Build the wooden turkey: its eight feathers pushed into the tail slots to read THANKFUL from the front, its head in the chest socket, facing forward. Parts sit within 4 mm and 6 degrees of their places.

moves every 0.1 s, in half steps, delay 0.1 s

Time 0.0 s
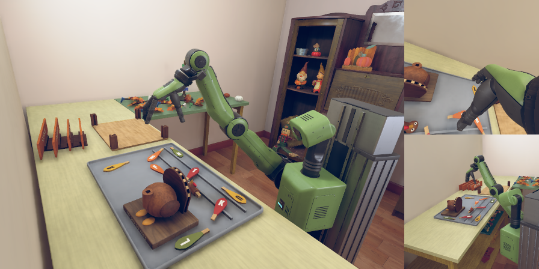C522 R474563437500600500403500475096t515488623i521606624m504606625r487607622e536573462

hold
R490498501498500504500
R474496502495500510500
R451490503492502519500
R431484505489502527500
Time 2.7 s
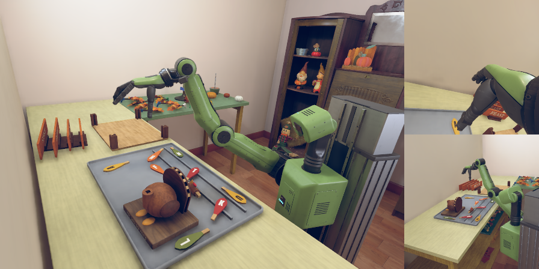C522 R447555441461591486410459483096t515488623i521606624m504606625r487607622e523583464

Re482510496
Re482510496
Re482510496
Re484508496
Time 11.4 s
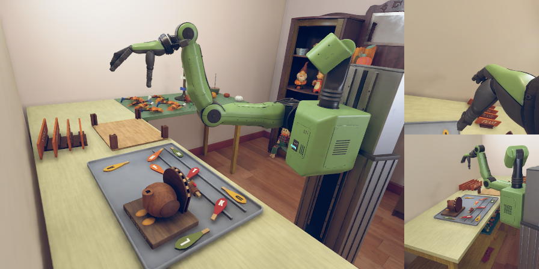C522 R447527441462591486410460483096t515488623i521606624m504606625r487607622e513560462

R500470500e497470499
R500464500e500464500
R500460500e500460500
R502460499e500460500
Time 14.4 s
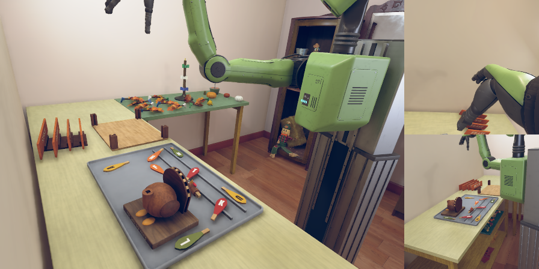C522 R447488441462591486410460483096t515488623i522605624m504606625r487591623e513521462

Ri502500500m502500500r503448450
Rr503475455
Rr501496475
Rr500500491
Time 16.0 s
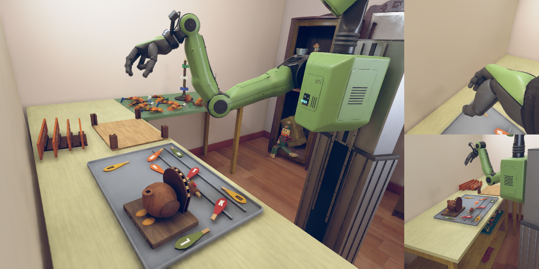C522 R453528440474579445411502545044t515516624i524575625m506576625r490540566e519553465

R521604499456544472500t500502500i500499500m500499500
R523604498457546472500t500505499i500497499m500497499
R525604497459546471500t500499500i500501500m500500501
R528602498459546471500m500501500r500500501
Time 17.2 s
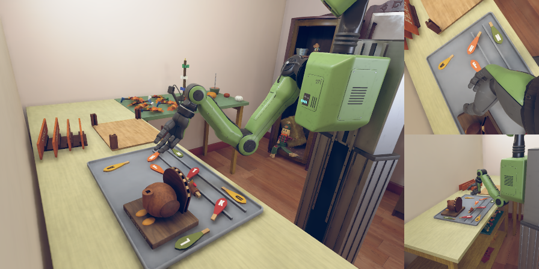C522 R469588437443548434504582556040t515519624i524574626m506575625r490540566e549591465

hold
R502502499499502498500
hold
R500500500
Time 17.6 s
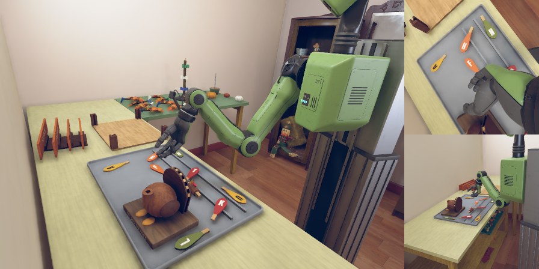C522 R470590437441548435510584553040t515519624i524574626m506575625r490540566e552592464

R500498500e503494501
R500488500e503486501
R500478500e501476502
R500466500e500466500
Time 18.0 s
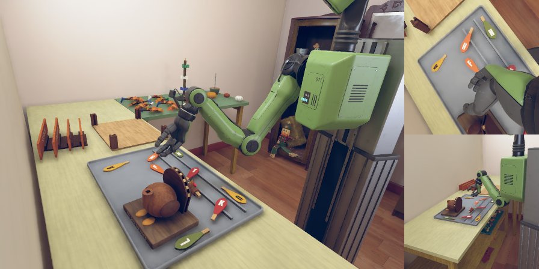C522 R470588437441548435510584553040t515519624i524574626m506575625r490540566e552589464

R500456500e498458501
R500446500e495454498
R500448500e495456498
R500458500e500458500
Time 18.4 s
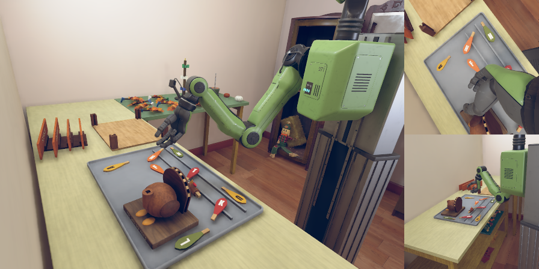C522 R470577437441548435510584553040t515519624i524574626m506575625r490540566e551580464

R500458500e500458500
R500460500e500458500
R500460500e500460500
R500462500e503460501
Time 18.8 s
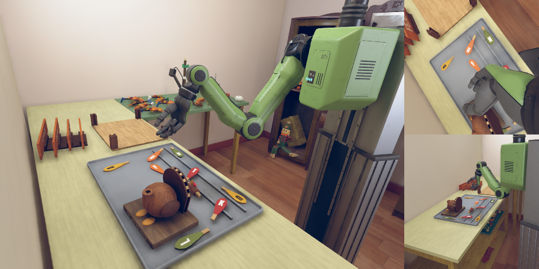C522 R470570437441548435510584553040t515519624i524574626m506575625r490540566e551573464

R500458500e500458500
R500458500e500458500
R500458500e500458500
R500456500e500458500
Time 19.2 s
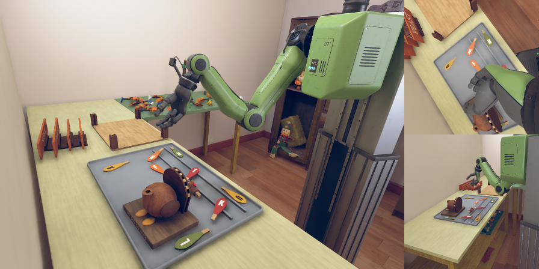C522 R470560437441548435510584553040t515519624i524574626m506575625r490540566e551562464

R500458500e500458500
R500460500e502458499
R500458500e502458499
R502458499e500458500
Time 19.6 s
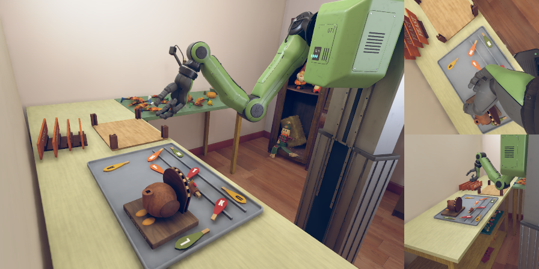C522 R470551437441548435510584554040t515519624i524574626m506575625r490540566e551553464

R500462500e503460501
R500474500e507464501
R500486500e505478502
hold
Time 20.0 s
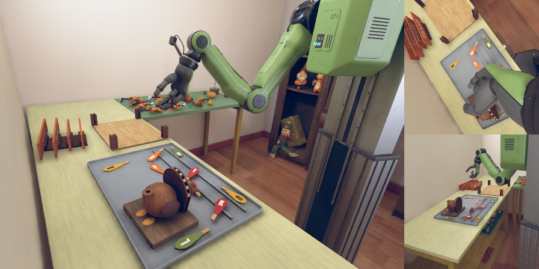C522 R470545437441548435510584554040t515519624i524574626m506575625r490540566e552547464

hold
hold
hold
hold
B500500505
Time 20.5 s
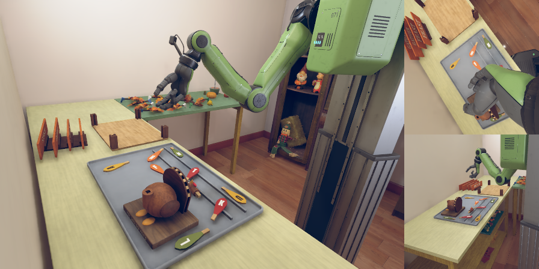C522 R470545437441548435510584554040t515519624i524574626m506575625r490540566e552546464

B500500518
R499500498 B500500537
R500500496 B500500552
B500500560
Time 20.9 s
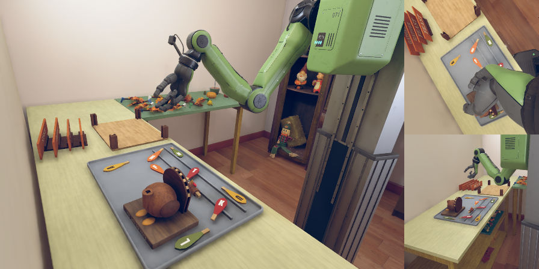C522 R471545426445548431506584554040t515519624i524574626m506575625r490540566e551546458

B500500558
R500498500 B500500549
B500500533
B500500515
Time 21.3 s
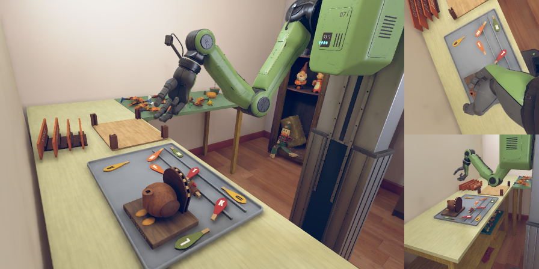C522 R475545403456548424498584554040t515519624i524574626m506575625r490540566e550546448

R501500504
hold
hold
hold
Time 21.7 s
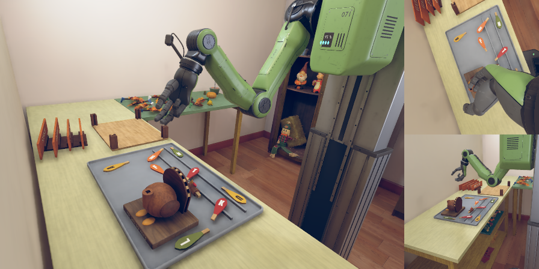C522 R477545400458548423497584554040t515519624i524574626m506575625r490540566e550546447

hold
R506514501497508495500
R511530504493518487500
R519550504490532480500
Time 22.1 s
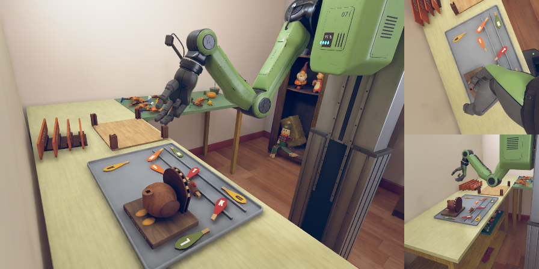C522 R477546400457548424499584554040t515519624i524574626m506575625r490540566e551547447

R527566503488542472500
R534580497492546463500
R538584488501542455500
R538578478512528450500
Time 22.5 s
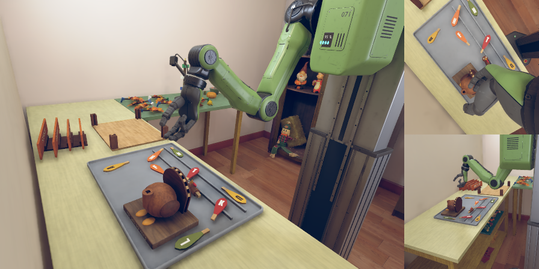C522 R483562401447555436535583542040t515519624i524574626m506575625r490540566e557549446

R532566475519512453500
R517552482519502465500
R505540493516498476500
R500522500510498488500
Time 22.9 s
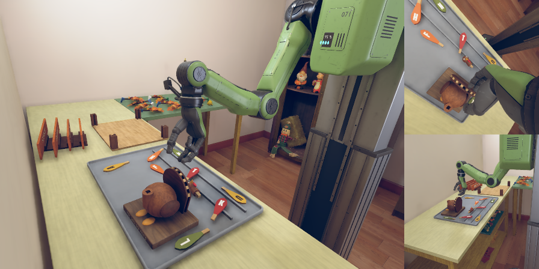C522 R489576397461576448561563547040t515519624i524574626m506575625r490540566e552545441

R500508500
hold
hold
hold
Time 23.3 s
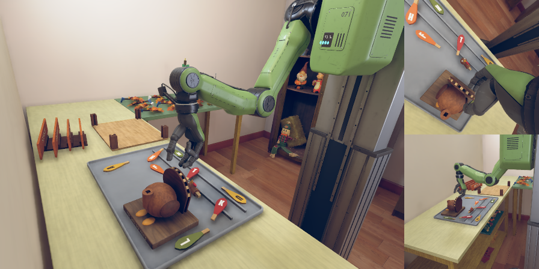C522 R489578397464579450563560549040t515519624i524574626m506575625r490540566e551544440

hold
R502504500
R504510499502498498500
R504524499505498495500
R500534498505498495500
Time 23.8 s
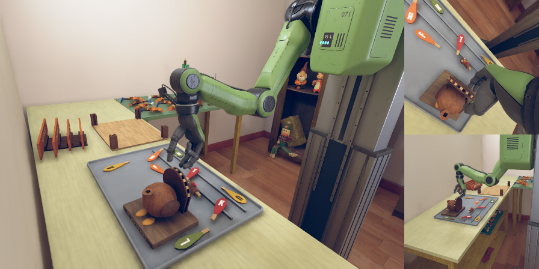C522 R489580397465580450564559550040t515519624i524574626m506575625r490540566e551544440

R498542500
R500544500
R502542502
R500534500t500504500i500495499m500496500
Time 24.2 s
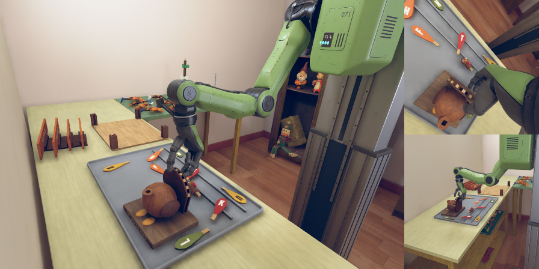C522 R489589397468582452564556552040t515519624i524574626m506575625r490540566e551544441

R498522500t500505500i500494499
R498514498i500495500m500496500
R500508500t500503500i500497500m500496500
R500504500t500498500i500497500m500496500
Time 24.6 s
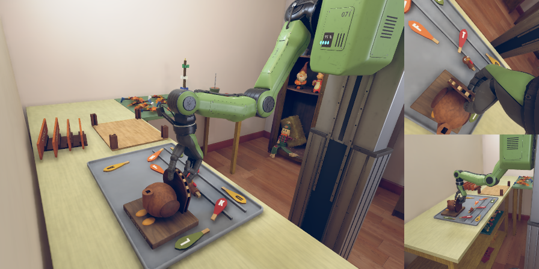C522 R489594397467581452564556552031t515523624i524569625m506570625r490540566e551545441

Ri500496500m500496500
R500500500i500496500m500496500
Ri500496500m500496500
Ri500501500m500496500
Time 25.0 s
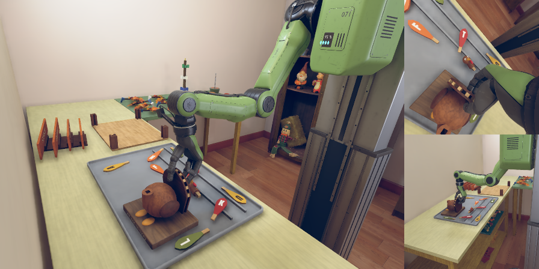C522 R489594397467582452564556552029t515521624i524565625m506565625r490540566e551545441

Rm500496500
Ri500499500m501500500
Rt501512498i499493499m500495498r500500498
R500498500t502524495i498488497m500490496r500500497
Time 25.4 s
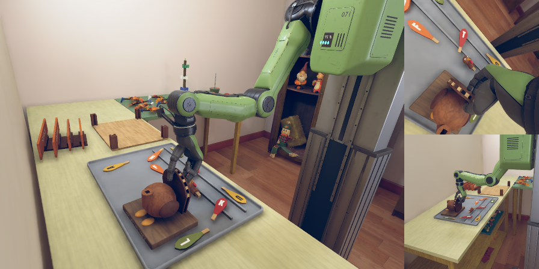C522 R489594397467582452564556552029t515521624i524565625m506563625r490540566e551545441

Rt502530491i498486495m499486493r500500497
R500498500500500500500t502527492i498486495m499485493r500500497
Rt502523493i498484495m499483492r500500497
Rt502520494i498484494m499482491r500500497
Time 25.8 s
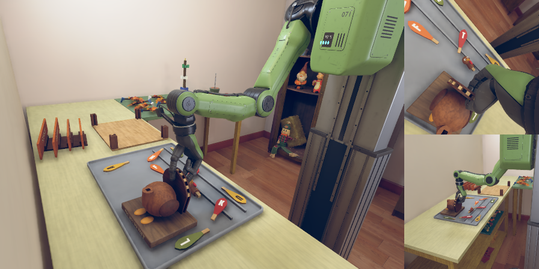C522 R489593397469582453565555553019t515530622i523563625m506564626r490541562e550544441

R500498500r500500497
R502482500
R498462500m499483492r500501497
R480448504500486502500
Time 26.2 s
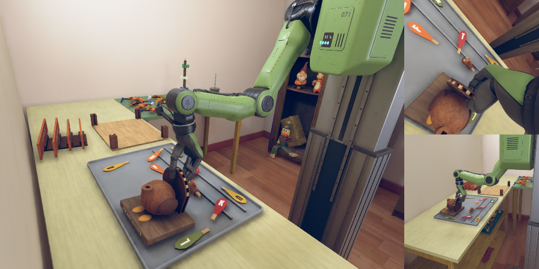C522 R489590397469583453565555553017t516530623i523562625m506561625r490541558e550544441

R462448514502470502500
R452464524503458504500m499487493r500501499
R453480530501452504500
R457488538501450504500
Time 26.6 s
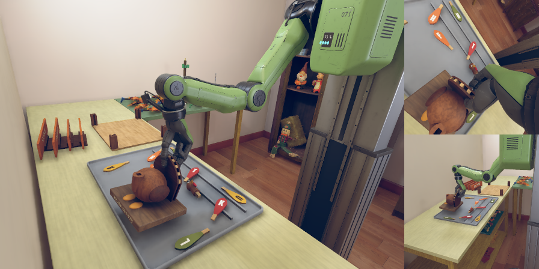C522 R481584401483584449548553570016t518530623i523562625m507560624r490542556e541538442

R461486539499450506500t498519493r500501499
R465484538499450504500
R469482537499448504500
R470480535499448504500
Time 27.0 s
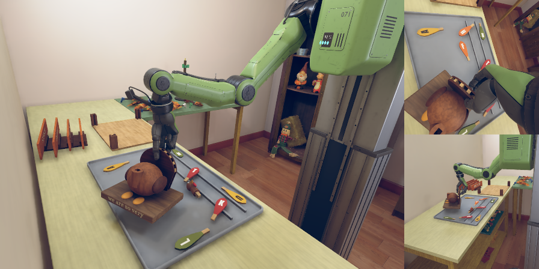C522 R473581410502584446518553583016t517531622i523562625m507560624r490543556e534535447

R474480532497450505500
R476480530497450507500
R479482525497450505500
R479480519495448505500t498519494
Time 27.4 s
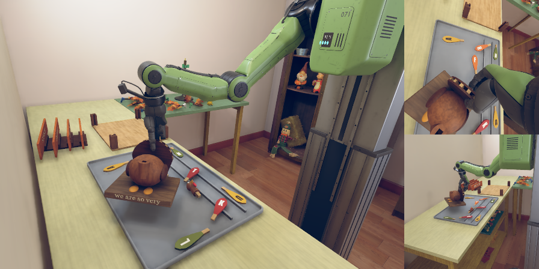C522 R468578417519584449485554583016t517531622i523562625m507560624r490543556e530533452

R480480512495448505500
R481480508495450505500
R482480502495450505500
R485480497495450505500
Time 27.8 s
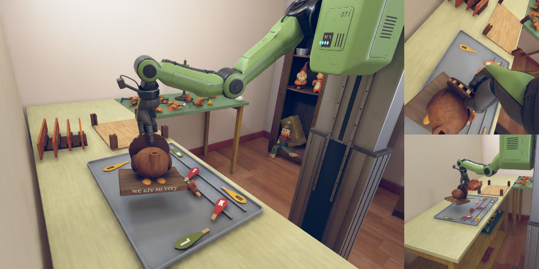C522 R464575421532584457457554573016t516531623i523562625m507560624r490543556e527532454

R486480493495450503500
R487482488496450503500
R489484488496448501500
R489486486496448503500
